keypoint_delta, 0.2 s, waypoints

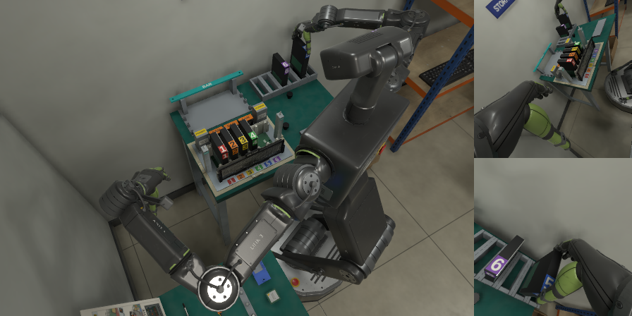R 261 979 1188, 0 100 -1, -46 1 89, 96, tips 15 -8 124, 21 106 124, 3 105 125, -12 99 122, -28 99 105. L -243 864 411, 2 100 0, -19 0 -98, 96, tips 15 12 123, 21 -106 124, 4 -106 125, -13 -107 122, -28 -104 102. Base. Camera 1136, -2 85 53, 100 2 0

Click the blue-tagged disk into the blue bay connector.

R493453487495501511506500490t502545501i499473505m500482500r500500500l500500500 L500500500500500499500500499 B500500500
